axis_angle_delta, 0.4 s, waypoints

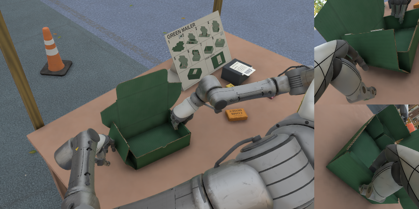R 572 -87 46, 26 -4 -96, 23 97 2, 0, tips 16 37 133, 19 58 133, 7 49 65, -11 47 61. L 630 229 66, -7 -26 -96, -54 82 -19, 25, tips 14 -23 134, 17 -82 136, 7 -47 80, -11 -43 71. Base. Camera 24 559 938, 54 -51 -67, -69 -73 0

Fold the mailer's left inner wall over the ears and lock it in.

right position: -0.1 -0.3 -1.3; rotation: 0.17 0.98 0.08 0.4; thumb: 0.1 1.3 -0.4; index: 0.1 -0.9 -0.3; middle: 0.0 -0.1 0.4; ring: 0.0 0.0 0.1
left position: 0.3 -1.5 0.4; rotation: -0.17 -0.59 -0.79 17.3; gripper: 2.8; thumb: 0.0 0.0 0.0; index: 0.1 -0.4 0.1; middle: 0.0 0.0 0.0; ring: 0.0 0.0 0.0
